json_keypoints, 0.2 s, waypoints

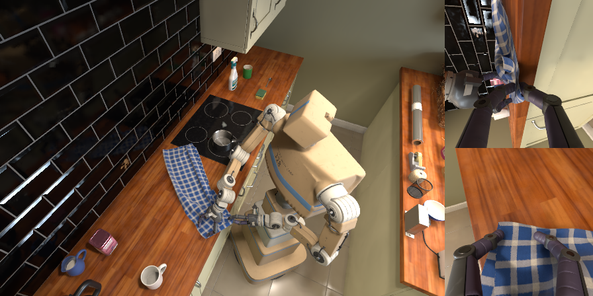R 519 40 925, 57 23 -79, 37 -93 0, 48, tips 0 -33 146, 0 32 147. L 366 31 915, 86 -44 -26, -23 12 -97, 0, tips 0 5 147, 0 -11 148. Camera 625 515 2165, -24 -60 -77, -94 34 3
{"right": {"points": [449.8, 12.0, 1019.7, 505.9, 71.6, 925.5, 531.3, 8.3, 925.3], "thumb": [0.0, -32.6, 146.3], "index": [0.0, 32.2, 146.5]}, "left": {"points": [263.0, 83.6, 946.2, 363.8, 32.0, 905.3, 368.5, 29.7, 924.6], "thumb": [0.0, 5.2, 147.3], "index": [0.0, -11.3, 147.7]}}

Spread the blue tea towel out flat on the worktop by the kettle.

{"right": {"points": [449.7, 12.1, 1016.5, 505.6, 71.2, 922.1, 530.7, 8.8, 921.9], "thumb": [0.0, -32.3, 145.2], "index": [0.0, 31.5, 146.6]}, "left": {"points": [263.1, 83.6, 946.2, 363.9, 32.0, 905.2, 368.5, 29.7, 924.5], "thumb": [0.0, -23.3, 129.5], "index": [0.0, 28.6, 121.9]}}
